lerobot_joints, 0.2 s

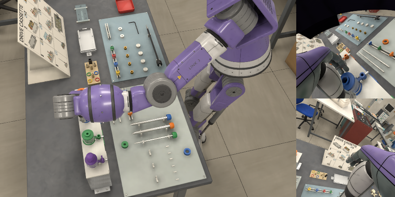R joints 120 24 -78 123 -100 102 -84, 356 2 479, 0 0 -100, 100 0 0, 96, tips 15 -12 123, 21 106 124, 4 106 125, -13 107 122. L joints 56 36 -17 46 74 -95 -93, 493 350 157, 0 0 -100, -14 99 0, 50, tips 15 -14 124, 23 -79 125, 7 -79 125, -10 -40 65. Torso joints 532. Base. Camera 191 944 1141, 6 -57 -82, -99 -11 0
{"right_j1.pos": 119.7, "right_j2.pos": 24.4, "right_j3.pos": -77.8, "right_j4.pos": 123.1, "right_j5.pos": -99.9, "right_j6.pos": 102.5, "right_j7.pos": -84.0, "right_grip.pos": 100, "right_thumb_x.pos": 14.9, "right_thumb_y.pos": -12.1, "right_thumb_z.pos": 123.1, "right_index_x.pos": 21.1, "right_index_y.pos": 105.6, "right_index_z.pos": 124.2, "right_middle_x.pos": 3.9, "right_middle_y.pos": 106.3, "right_middle_z.pos": 125.3, "right_ring_x.pos": -12.5, "right_ring_y.pos": 106.7, "right_ring_z.pos": 121.6, "left_j1.pos": 55.9, "left_j2.pos": 36.2, "left_j3.pos": -16.9, "left_j4.pos": 46.5, "left_j5.pos": 73.6, "left_j6.pos": -95.4, "left_j7.pos": -93.3, "left_grip.pos": 52, "left_thumb_x.pos": 15.0, "left_thumb_y.pos": -14.4, "left_thumb_z.pos": 124.4, "left_index_x.pos": 23.4, "left_index_y.pos": -78.5, "left_index_z.pos": 125.4, "left_middle_x.pos": 6.7, "left_middle_y.pos": -79.3, "left_middle_z.pos": 125.4, "left_ring_x.pos": -10.3, "left_ring_y.pos": -40.0, "left_ring_z.pos": 65.0, "t1.pos": 532.0, "forward.pos": 0.0, "left.pos": 0.0, "turn_left.pos": 0.0}

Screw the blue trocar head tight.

{"right_j1.pos": 119.6, "right_j2.pos": 24.5, "right_j3.pos": -77.7, "right_j4.pos": 123.2, "right_j5.pos": -99.9, "right_j6.pos": 102.5, "right_j7.pos": -84.1, "right_grip.pos": 100, "right_thumb_x.pos": 14.9, "right_thumb_y.pos": -12.0, "right_thumb_z.pos": 123.1, "right_index_x.pos": 21.1, "right_index_y.pos": 105.6, "right_index_z.pos": 124.3, "right_middle_x.pos": 3.9, "right_middle_y.pos": 106.3, "right_middle_z.pos": 125.3, "right_ring_x.pos": -12.6, "right_ring_y.pos": 106.7, "right_ring_z.pos": 121.6, "left_j1.pos": 41.6, "left_j2.pos": 39.5, "left_j3.pos": -8.9, "left_j4.pos": 66.9, "left_j5.pos": 71.6, "left_j6.pos": -83.1, "left_j7.pos": -64.6, "left_grip.pos": 52, "left_thumb_x.pos": 15.1, "left_thumb_y.pos": -14.1, "left_thumb_z.pos": 124.4, "left_index_x.pos": 23.2, "left_index_y.pos": -78.2, "left_index_z.pos": 125.3, "left_middle_x.pos": 6.7, "left_middle_y.pos": -79.6, "left_middle_z.pos": 125.3, "left_ring_x.pos": -10.3, "left_ring_y.pos": -40.0, "left_ring_z.pos": 65.4, "t1.pos": 531.9, "forward.pos": -0.1, "left.pos": 0.0, "turn_left.pos": 0.0}
